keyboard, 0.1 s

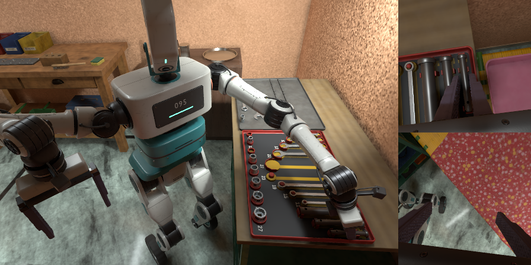R -326 529 348, 0 100 0, -80 0 -60, 128. L 433 754 411, 37 93 -3, -8 0 -100, 19. Base. Camera 787, -3 63 78, 100 5 0

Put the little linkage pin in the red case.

L> r4 z9
